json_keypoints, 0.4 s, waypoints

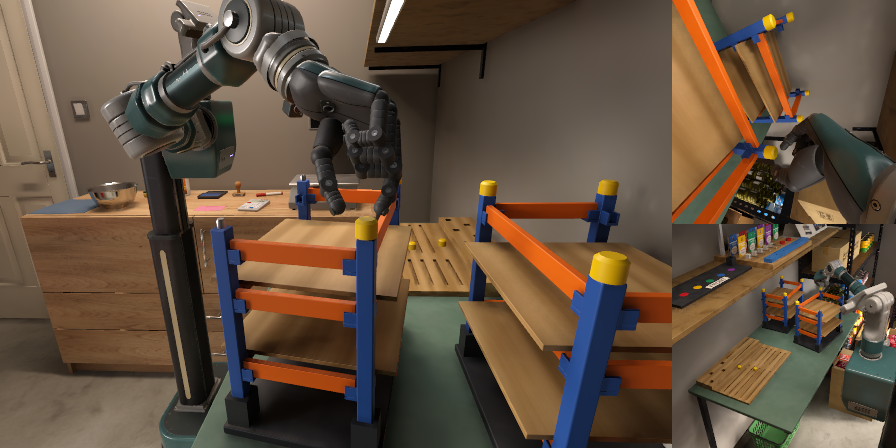R 512 -769 311, 0 -58 -82, 100 0 0, 14, tips 15 27 124, 15 68 126, 6 44 74, -9 40 66, -21 39 60. Base. Camera 510 -1112 400, -6 95 -31, 100 5 -2
{"arm": {"points": [512.0, -699.9, 408.6, 495.2, -769.2, 310.6, 529.2, -769.3, 310.7], "thumb": [15.1, 26.7, 124.0], "index": [15.3, 67.7, 125.7], "middle": [5.8, 43.8, 74.1], "ring": [-9.5, 40.4, 66.0], "little": [-21.3, 39.2, 59.5]}, "base": [0.0, 0.0, 0.000]}

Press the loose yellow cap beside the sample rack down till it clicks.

{"arm": {"points": [497.6, -697.6, 407.5, 480.8, -767.8, 310.1, 514.7, -767.9, 310.2], "thumb": [15.4, 27.0, 124.1], "index": [15.2, 67.4, 125.7], "middle": [6.2, 43.5, 74.0], "ring": [-9.5, 40.5, 65.7], "little": [-21.3, 39.3, 59.5]}, "base": [-0.1, -0.1, 0.000]}
